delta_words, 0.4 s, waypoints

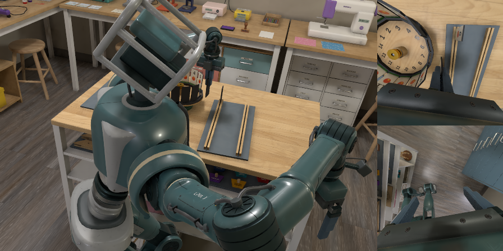R 311 582 550, 0 100 0, 29 0 -96, 110. L 137 683 1377, 1 100 1, 91 -1 -42, 3. Base. Camera 835, 4 55 83, 100 -7 0

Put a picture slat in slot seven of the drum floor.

R right 0 L left 17 down 5 away 5 tipaway 0 close 3 B500500500
